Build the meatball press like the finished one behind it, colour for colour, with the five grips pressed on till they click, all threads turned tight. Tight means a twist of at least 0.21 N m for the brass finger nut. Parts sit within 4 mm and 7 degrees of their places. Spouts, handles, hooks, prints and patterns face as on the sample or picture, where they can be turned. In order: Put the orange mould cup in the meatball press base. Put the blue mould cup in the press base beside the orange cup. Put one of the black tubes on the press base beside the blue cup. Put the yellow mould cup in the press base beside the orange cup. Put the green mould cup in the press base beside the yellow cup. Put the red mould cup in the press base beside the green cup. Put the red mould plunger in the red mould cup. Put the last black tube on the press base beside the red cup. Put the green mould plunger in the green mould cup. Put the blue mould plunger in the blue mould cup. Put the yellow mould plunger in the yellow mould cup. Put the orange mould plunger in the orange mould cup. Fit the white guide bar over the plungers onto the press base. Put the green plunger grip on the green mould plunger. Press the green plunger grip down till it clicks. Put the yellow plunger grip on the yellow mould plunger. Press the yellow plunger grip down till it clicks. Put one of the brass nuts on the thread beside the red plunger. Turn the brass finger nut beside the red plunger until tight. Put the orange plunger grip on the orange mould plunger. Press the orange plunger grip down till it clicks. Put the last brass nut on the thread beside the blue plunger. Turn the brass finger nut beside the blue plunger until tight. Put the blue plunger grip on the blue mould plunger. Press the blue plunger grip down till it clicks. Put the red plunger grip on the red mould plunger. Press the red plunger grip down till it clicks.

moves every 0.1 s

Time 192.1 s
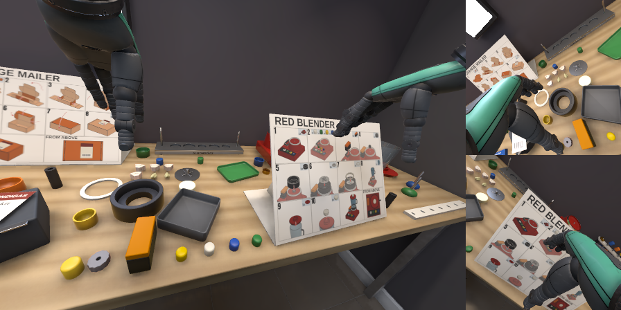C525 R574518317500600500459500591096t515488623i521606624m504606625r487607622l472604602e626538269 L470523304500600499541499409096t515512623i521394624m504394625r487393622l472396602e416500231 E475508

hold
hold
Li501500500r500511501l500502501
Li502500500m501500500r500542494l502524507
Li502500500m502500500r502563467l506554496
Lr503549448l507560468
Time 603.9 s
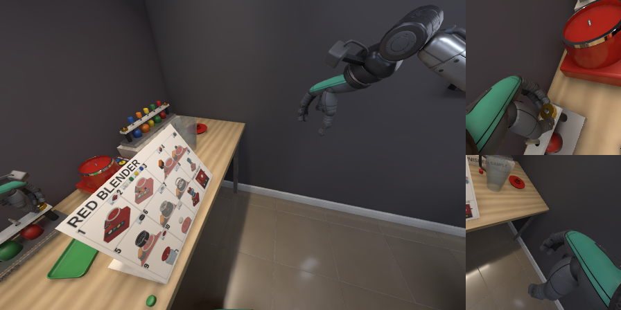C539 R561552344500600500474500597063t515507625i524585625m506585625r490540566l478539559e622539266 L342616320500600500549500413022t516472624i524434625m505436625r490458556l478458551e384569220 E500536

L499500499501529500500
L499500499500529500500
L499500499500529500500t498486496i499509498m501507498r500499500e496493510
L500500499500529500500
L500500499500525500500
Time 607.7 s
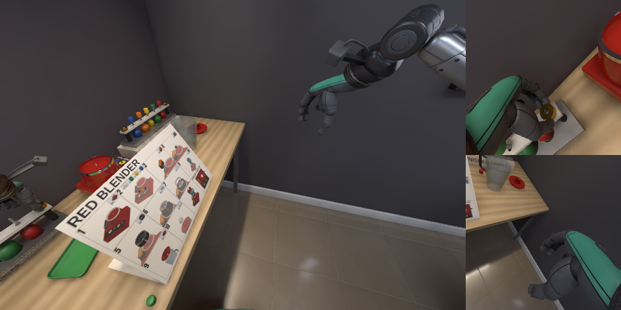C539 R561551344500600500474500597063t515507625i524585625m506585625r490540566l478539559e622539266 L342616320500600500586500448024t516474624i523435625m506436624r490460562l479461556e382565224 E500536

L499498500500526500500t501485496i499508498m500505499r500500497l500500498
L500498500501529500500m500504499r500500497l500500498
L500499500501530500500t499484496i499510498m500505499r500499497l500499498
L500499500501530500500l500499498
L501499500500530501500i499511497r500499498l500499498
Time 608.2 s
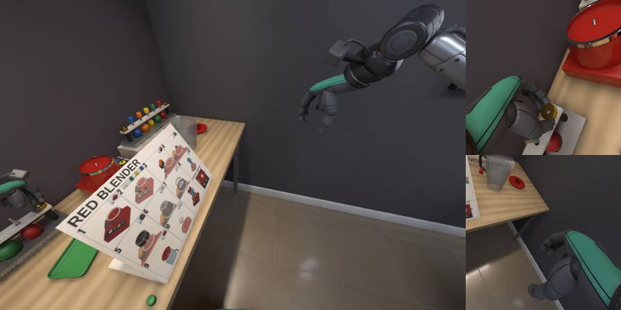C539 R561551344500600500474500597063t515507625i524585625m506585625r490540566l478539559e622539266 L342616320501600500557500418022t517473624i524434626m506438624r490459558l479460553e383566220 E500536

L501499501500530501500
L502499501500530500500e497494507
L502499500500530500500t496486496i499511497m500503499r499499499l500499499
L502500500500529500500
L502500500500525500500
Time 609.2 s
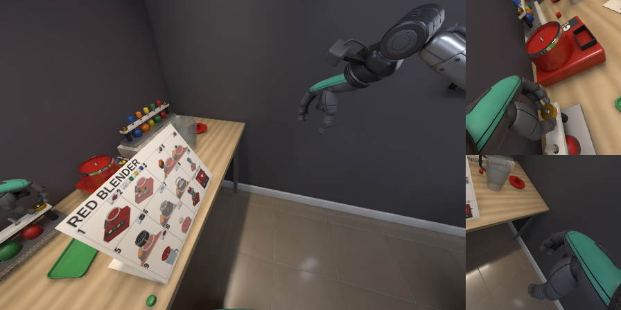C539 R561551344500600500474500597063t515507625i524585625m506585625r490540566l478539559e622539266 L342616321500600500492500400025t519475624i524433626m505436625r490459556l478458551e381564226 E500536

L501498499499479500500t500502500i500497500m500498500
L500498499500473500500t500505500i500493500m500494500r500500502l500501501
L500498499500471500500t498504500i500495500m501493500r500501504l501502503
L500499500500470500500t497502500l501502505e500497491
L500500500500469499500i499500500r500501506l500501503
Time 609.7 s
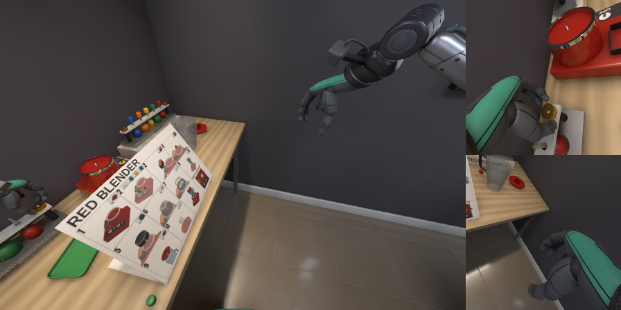C539 R561551344500600500474500597063t515507625i524585625m506585625r490540566l478539559e622539266 L342616320500600500535500406037t517479624i524427626m505428625r490460560l479460554e382564220 E500536

L500500501500468500500t498500500
L500501500500468500500r500500504l500500503
L500499501500469500500t499500500r500500502
L500499500500469499500r500500502e496492511
L500499500500469499500l501500502
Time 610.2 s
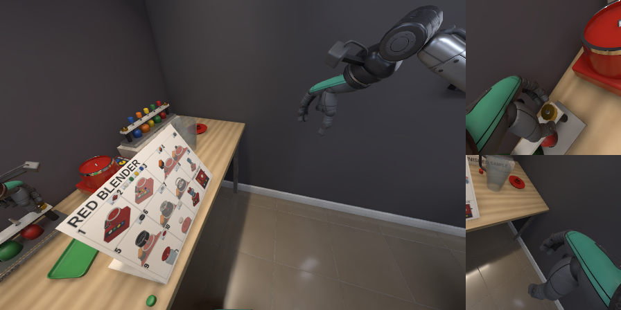C539 R561552344500600500474500597063t515507625i524585625m506585625r490540566l478539559e622539266 L342616321500600500574500433037t515479624i523427626m506427625r490460565l478461558e381562222 E500536

L501500501500469500500
L501499501500470500500
L500499500500470500500
L499499499500470500500
L499499499500470500500
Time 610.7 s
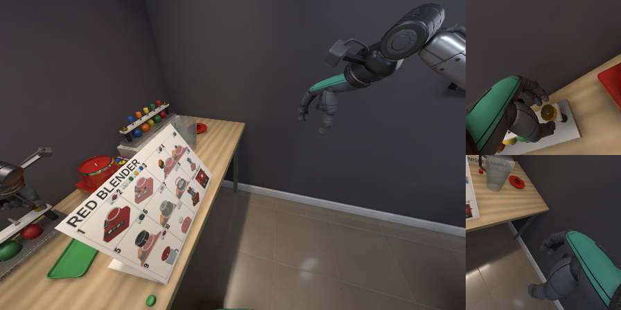C539 R561551344500600500474500597063t515507625i524585625m506585625r490540566l478539559e622539266 L342615320500600500599500485037t515479624i523427626m506427625r490460566l479461559e380559232 E500536

L501500500499470499500
L501500501499470499500
L501501501500471500500
L501502501500476500500
L502502500500481500500
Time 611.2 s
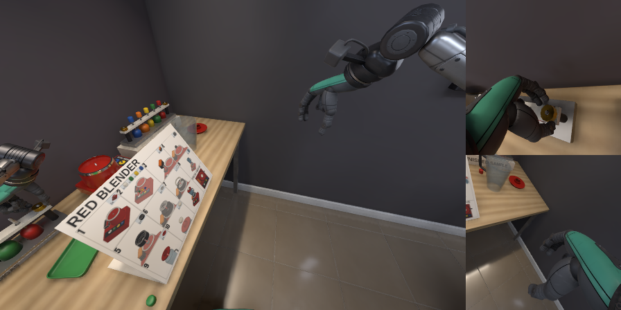C539 R561551344500600500474500597063t515507625i524585625m506585625r490540566l478539559e622539266 L342616320500600500594500534037t515479624i523427626m506427625r490460566l479461559e386568245 E500536

L501501500499489500500
hold
L500500500500500500500
L500500500
hold
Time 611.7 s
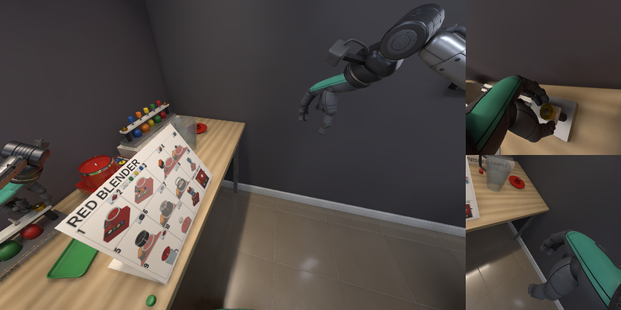C539 R561551344500600500474500597063t515507625i524585625m506585625r490540566l478539559e622539266 L342616321500600500591500542037t515479624i523427626m506427625r490460566l479461559e388569249 E500536

hold
L500501499
hold
L500501499
hold
Lt500495500i500506499m501504500
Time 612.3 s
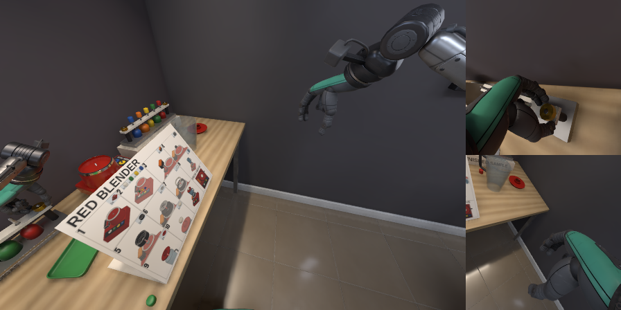C539 R561551344500600500474500597063t515507625i524585625m506585625r490540566l478539559e622539266 L342616320500600500591500542037t515479624i523427626m506427625r490460566l479461559e388569248 E500536

Lt500490500i500506500m501510501
Lt500496500i500506500
Lt500501500i500505500m500505500
Lt500492498i500504499m499504498
Lt502474492i499510497m499511495r500500498l500500498
Lt504461484i498517494m499517492r500500497
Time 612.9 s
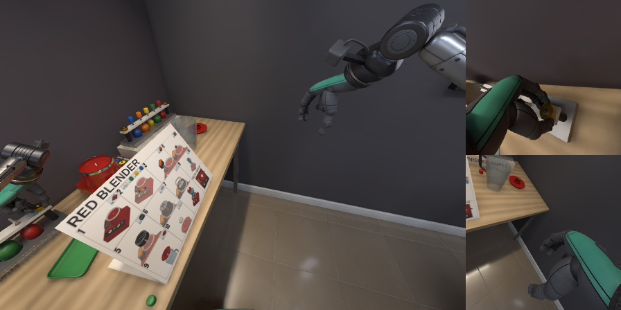C539 R561551344500600500474500597063t515507625i524585625m506585625r490540566l478539559e622539266 L342617320500600500591500542022t515472624i524435625m506436625r490460565l479461558e388569248 E500536

Lt504469488i498514495m500513494r500500497l501500497
L499499499500506500500t504469488i498515495m500514494r500500497
L498499499500516500500t504471489r500500497l501500498
L498499500501524500500t503469488r500500497l500500498
L498500500501528500500t502468487i497516495m499514494r500500497l500500498
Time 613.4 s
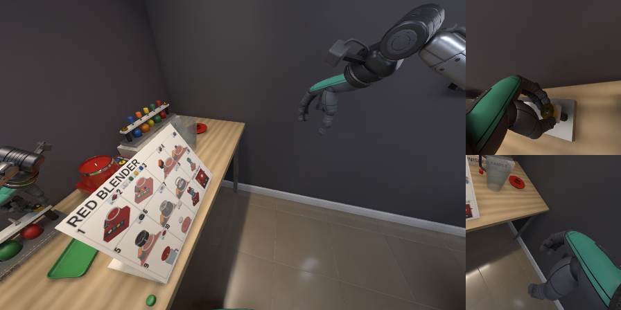C539 R561551344500600500474500597063t515507625i524585625m506585625r490540566l478539559e621539266 L342617320501600500598499522021t520472624i524435625m506438625r490460561l479461555e385568243 E500536

L499500501501523501500t499467486r500500497l500500498
L499499502500513501500t496469488i498515495m499511495r500499497l500499498
L499499503500505500500t493471489m500509496l500499498
Lt492473490m500508496
Lt492474490i499515495r499499499l500499499
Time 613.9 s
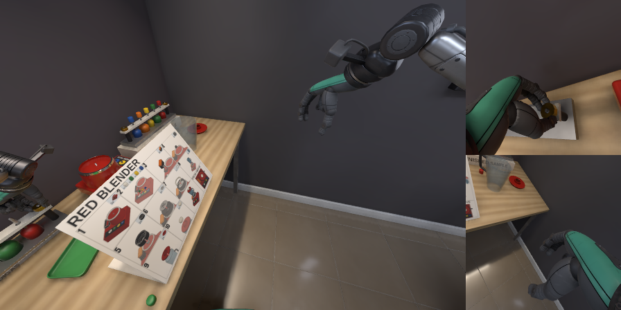C539 R561551344500600500474500597063t515507625i524585625m506585625r490540566l478539559e622539266 L342617320500600500600500506020t522472624i523434626m505439624r490460557l479460552e382564237 E500536

L499500502500503500500t491475491i499514496m501507497
L499500501500511500500t490475491r500499499l500499499
L499500502501519500500r500498499e491480484
L499500502501516500500t490475491
Li499514496m501506497
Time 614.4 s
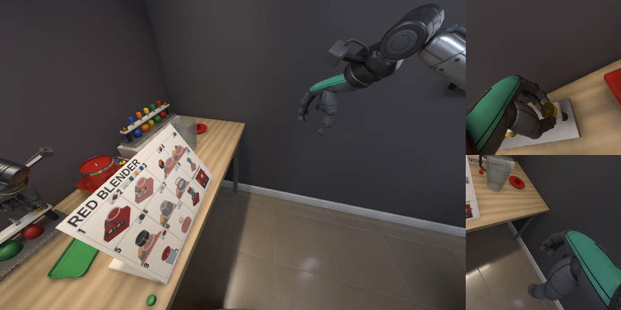C539 R561551344500600500474500597063t515507625i524585625m506585625r490540566l478539559e622539266 L342617320500600500599500489021t520472624i523433626m505439625r490457556l478458551e380559233 E500536

L500500503500503500500t490476491
L500499503
Lt489476491
L499500502501506500500
L499500502501514500500
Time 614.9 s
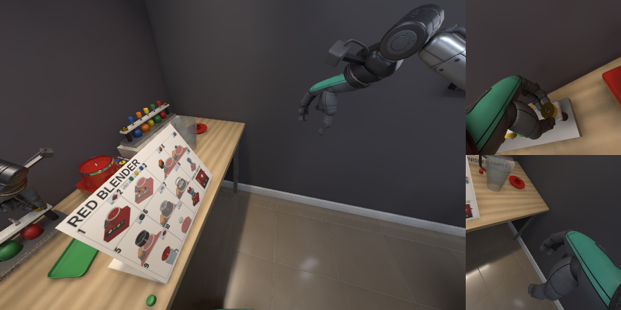C539 R561551344500600500474500597063t515507625i524585625m506585625r490540566l478539559e622539266 L342617320500600500599500485021t518472624i524433626m505439624r490457556l478458551e380558232 E500536

L500499503501517501500
hold
L500499504501505500500t499478493i498516495m501507498
L501499504t512481495i498514496m500508497
Lt514490498i499512497
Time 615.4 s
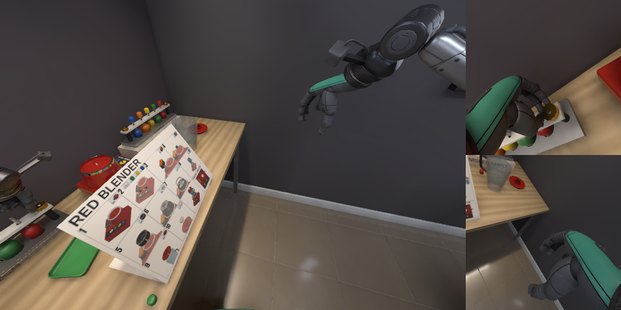C539 R561551344500600500474500597063t515507625i524585625m506585625r490540566l478539559e622539266 L342617320500600500596500473004t502459619i523437625m506443623r490457556l478458551e379556229 E500536

L504498503t514497501i499508498m500502499
L503496504t513501502i499507498m500500501
L503493504t512503503i499506499m500498501
L504489504t512504503i499505499r500500501l500500501
L504487503t511504502i499504499m500498500r500501502l501501502
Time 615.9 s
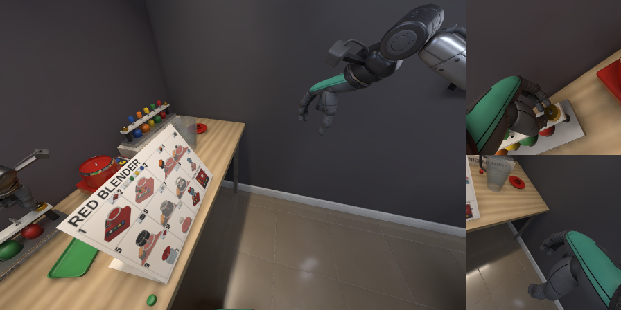C539 R561551344500600500474500597063t515507625i524585625m506585625r490540566l478539559e622539266 L342615320500600500596500472009t507463622i524438626m506441625r490457556l478458551e379555229 E500536

L503491503i500502499m500498500r500501503l501501503
Lt503501501r500501503l501501503
L500500500t500504501i501498501m500497501r500501505l500501505
hold
Ll500500502
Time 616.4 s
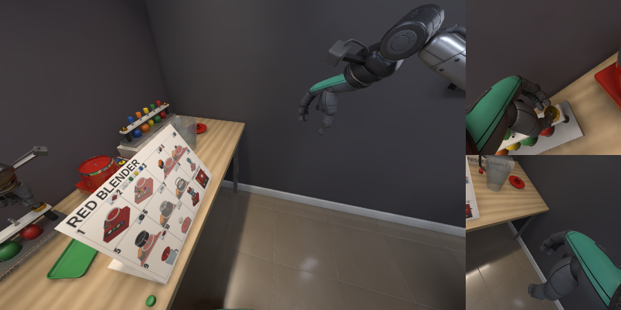C539 R561551344500600500474500597063t515507625i524585625m506585625r490540566l478539559e622539266 L342613320500600500596500472015t515468624i524438626m506438625r490459563l478460557e379555228 E500536

Lt500501500r500500502l500500502
Lr500500502
Lr500500502
Lt500503500i500497500m500497500
Lt500508500i500492500m500492500r500501501l501501501
Lt500510500i500490500m500490500
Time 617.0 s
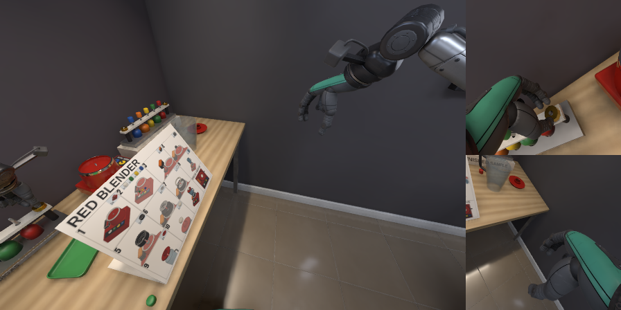C539 R561551344500600500474500597063t515507625i524585625m506585625r490540566l478539559e622539266 L342613320500600500596500472022t515472624i524435626m506434625r490459565l478461559e379555228 E500536

hold
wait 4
L500499500
hold
L500503500
L500507500
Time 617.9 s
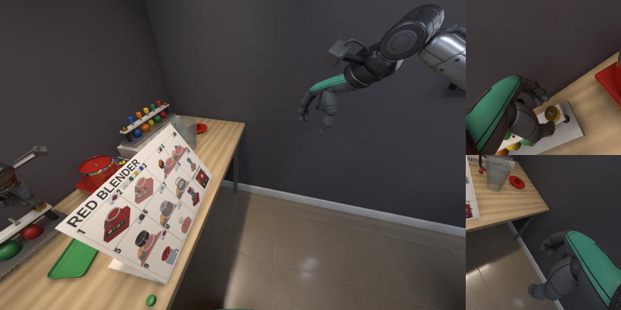C539 R561551344500600500474500597063t515507625i524585625m506585625r490540566l478539559e622539266 L342613320500600500596500472037t515479624i524427626m506427625r490460566l479461560e379555228 E500536

L500510500
L500508501
hold
L500501500
hold
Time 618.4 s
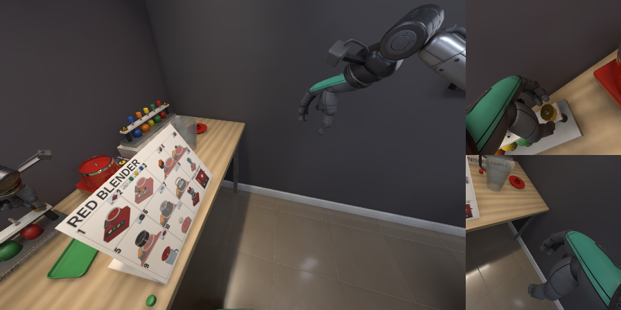C539 R561551344500600500474500597063t515507625i524585625m506585625r490540566l478539559e622539266 L342616320500600500596500472037t515479624i524427626m506427625r490460566l479461560e379555229 E500536

hold
L500500500
L500501500500499500500
L500501500500493500500
L500500500500485499500
L500499500500476499500
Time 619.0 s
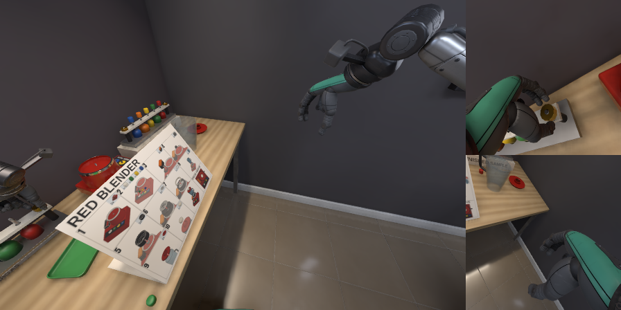C539 R561551344500600500474500597063t515507625i524585625m506585625r490540566l478539559e622539266 L342616320500600501599500485037t515479624i524427626m506427625r490460566l479461560e379556231 E500536

L501499500499470500500
L501500500499467500500
L501500500499467500500
L501500500500472500500
L501500500500479500500
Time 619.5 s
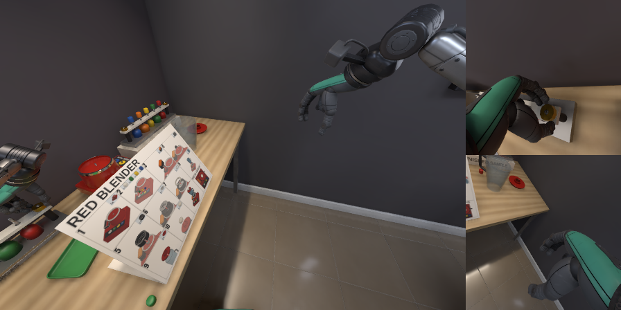C539 R561551344500600500474500597063t515507625i524585625m506585625r490540566l478539559e622539266 L342616320500600500593500536037t515479624i524427626m506427625r490460566l479461560e386567245 E500536

L500501500499488500500
L500500500
hold
Lt500497500i500504500m500503500
Lt500495500i500506500m500508500
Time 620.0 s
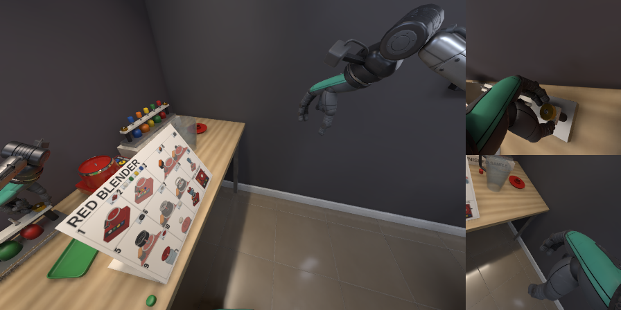C539 R561551344500600500474500597063t515507625i524585625m506585625r490540566l478539559e622539266 L342616320500600500590500543036t515479624i524428626m506428625r490460566l479461560e388569249 E500536

Li500506500m500505500
Lt500496501i499507500m500505500
Lt500501500i499502500m500501500
Lt501488497i499506498m500506498r500500499l500499499
Lt503472490i498514495m500513494r500500497l500500498
Lt505459481i497521492m499519491l501500497
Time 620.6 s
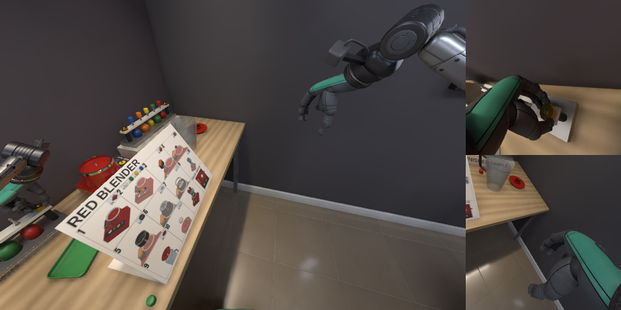C539 R561551344500600500474500597063t515507625i524585625m506585625r490540566l478539559e622539266 L342616320500600500591500542022t514473624i524436625m506436625r490460564l479461558e388569249 E500536

L500499499501502500500t505460481i497521492r500500497l501500497
L499499499501514500500t505465486i497519493m500517493r500500497
L498500499500528500500t506468487m501516493r500500497l500500498
L499500499500537500500t506466485r500500497l500500498e481476463
L499500500501536500500i498519493m499514494r500500497l500500498
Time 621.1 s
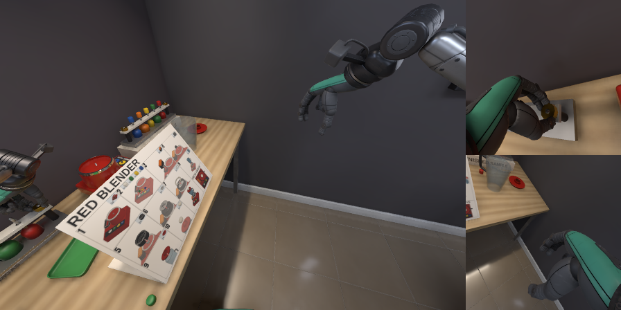C539 R561551344500600500474500597063t515507625i524585625m506585625r490540566l478539559e621539266 L342616320500600500599500513021t518473624i523436625m506439624r490460560l479461555e382564239 E500536

L500499502501524500500t499468487i499517494m499511495l500499498
L500499503500511500500t495471489i499517494m500508496r500499498l500499498
Lt493473490i499515495m500505497
Lt492475491i499514496m500504498l500499499
Lt491476491i499515495r499499499l500499499
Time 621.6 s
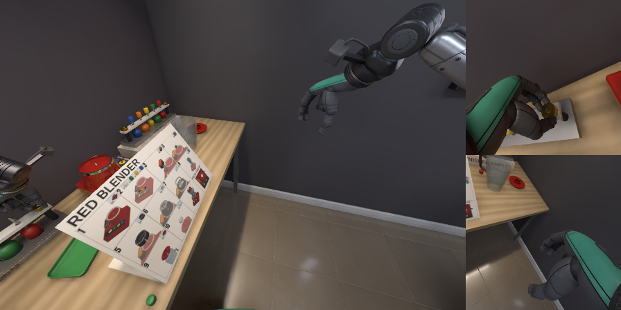C539 R561551344500600500474500597063t515507625i524585625m506585625r490540566l478539559e622539266 L342616320500600499600500493020t521472624i523434626m505440624r491459557l478459552e380558234 E500536

L500499503501506500500t491477492m501504498
L499500503501514500500t491478492r499499499l500499499
L500499503501517500500t491478492r500498499
hold
Lt491473490i498516495m501506498
